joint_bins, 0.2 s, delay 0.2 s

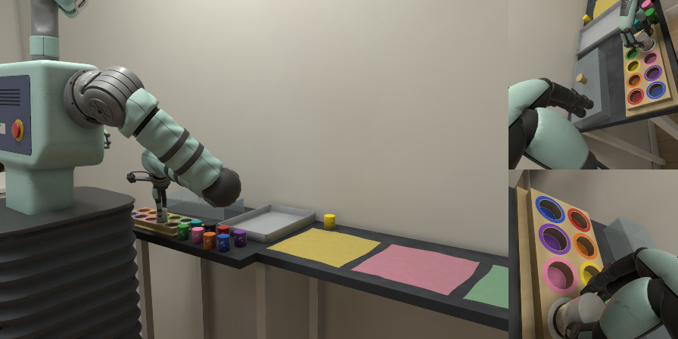R joints 39 34 -65 125 47 -86 65, 326 -1 56, 0 0 -100, 68 73 0, 26, tips 13 19 104, 18 57 106, 3 59 105. L joints 3 48 29 137 133 -127 27, 301 313 233, 0 0 -100, -58 82 0, 81, tips 13 10 103, 18 -89 104, 3 -90 105. Torso joints 286. Base. Camera -512 -1113 429, 74 65 -18, 66 -75 -2

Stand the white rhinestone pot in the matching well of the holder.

127 128 127 126 125 131 126 35 128 128 128 128 128 128 128 128 128 128 128 128 128 128 128 128 255 128 128 128 128 128 128 128 128 128 128 128 128 128
